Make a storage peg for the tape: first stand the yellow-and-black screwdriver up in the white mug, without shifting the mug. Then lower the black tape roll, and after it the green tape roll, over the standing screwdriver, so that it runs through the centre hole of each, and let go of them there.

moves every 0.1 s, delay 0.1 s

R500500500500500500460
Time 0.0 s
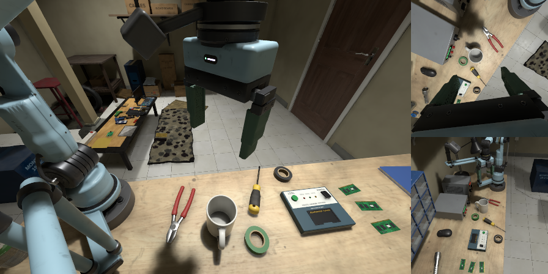C539 R505538300500600500430500571094

R503506503499499501460
R509514507498498502460
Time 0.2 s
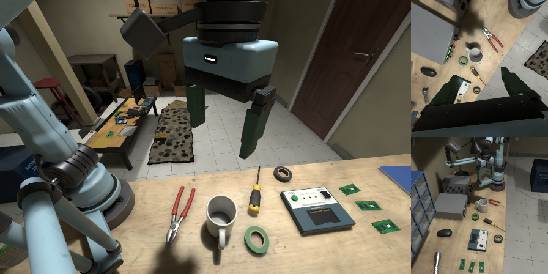C539 R505539301500600500429500571094

R515524512496496504500
R520532516494494505460
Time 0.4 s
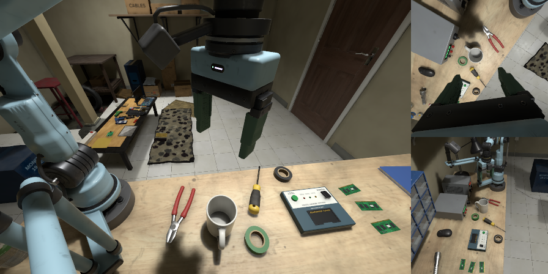C539 R508543303497600497428500569067

R524538519493493506469
R526540519493493506500
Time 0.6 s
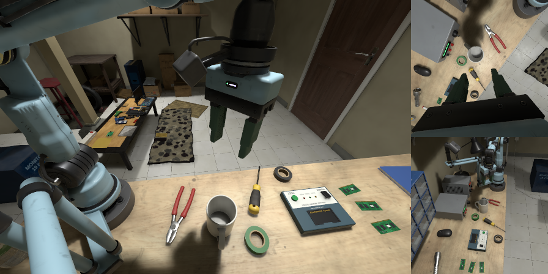C539 R512549306494600493425500566045

R526541520493492506500
R526540520493492506500
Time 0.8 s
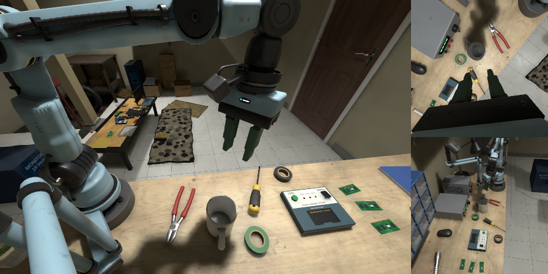C539 R518560311489598486421500561036

R526540520492492505500
R526540520492493505500
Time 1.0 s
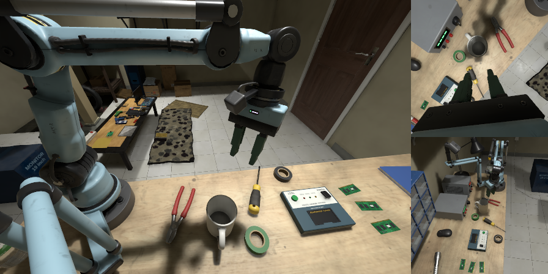C539 R524568315486597480417500556036

R527540520492493505500
R527539520492493505500
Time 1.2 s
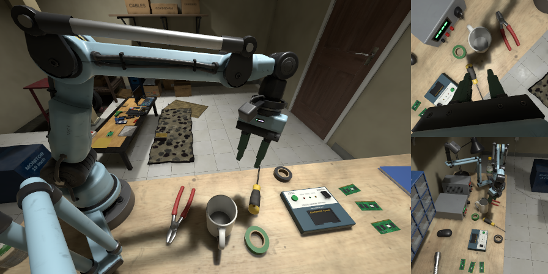C539 R529576319484595473415500552036

R528539520492492504500
R528539520492492504500
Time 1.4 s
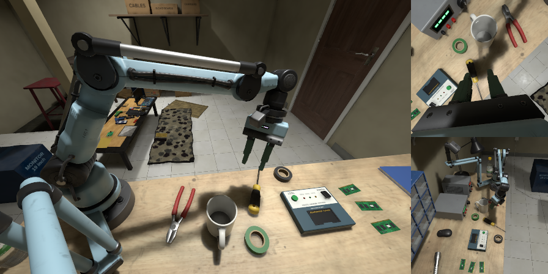C539 R535584323482593467412500547036

R527538520492492504500
R525536519492493503500
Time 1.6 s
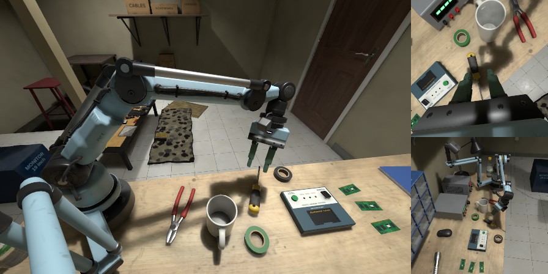C539 R541592327481590460409500542036

R520530514494495502500
R512525509497497501500
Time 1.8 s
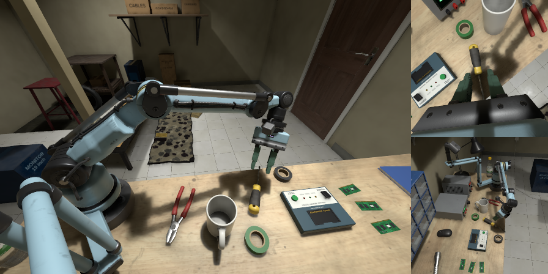C539 R545599331481587455408500539036

R506516504499498500500
R502507502
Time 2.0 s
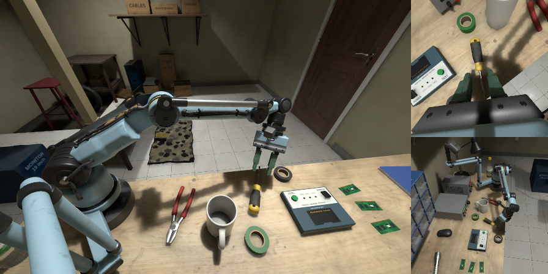C539 R546602332481587454407500538036

R501502501500500500500
R500500500
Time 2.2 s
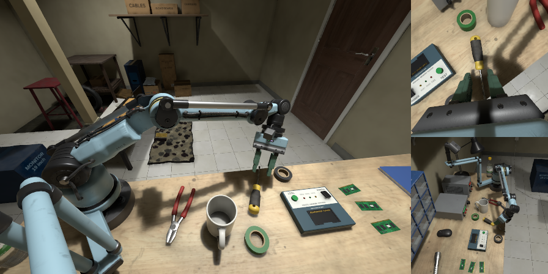C539 R547603332482587454407500537036

hold
R500502500
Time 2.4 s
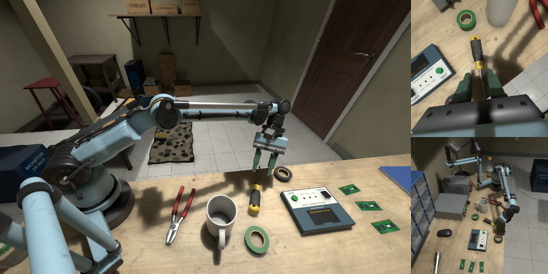C539 R547603332481587454407500537036

R500511500
R500519500
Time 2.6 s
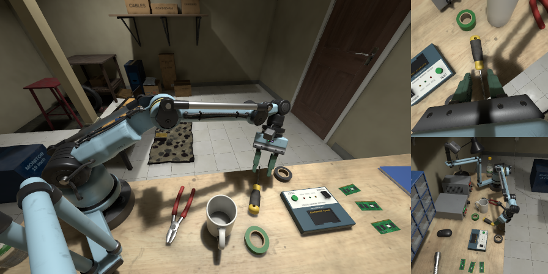C539 R547605332481587454407500537036

R500524500
R500525500500501500464
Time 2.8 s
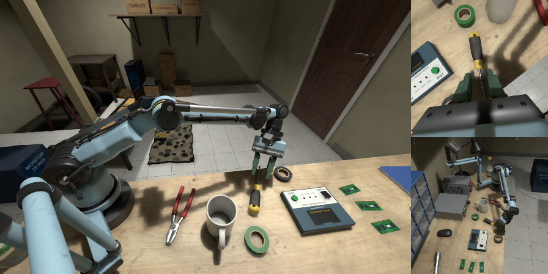C539 R547610332481587454407500537036

R500521501
R500514500
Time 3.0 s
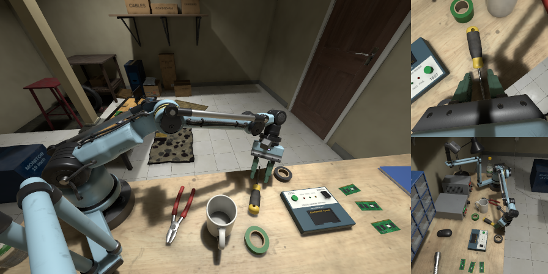C539 R547614332481587454407500538036

R500508500
hold
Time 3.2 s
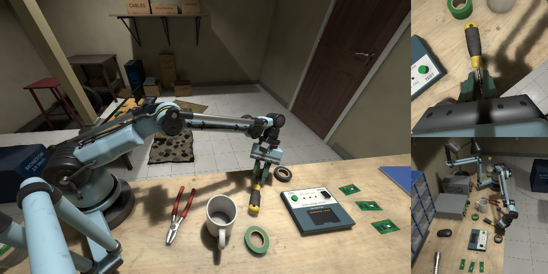C539 R547616332481587454408500538006

hold
hold
